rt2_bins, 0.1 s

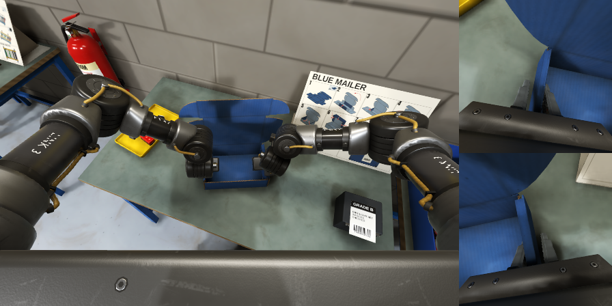R 514 -139 24, 45 -2 -89, 6 -100 5, 23. L 503 97 40, 49 6 -87, 5 -100 -4, 25. Base. Head 0 58. Camera 115 -1 744, 53 0 -85, 0 -100 0

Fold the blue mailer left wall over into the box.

0 128 128 128 128 128 128 201 128 127 125 128 127 128 208 128 128 128 128 128
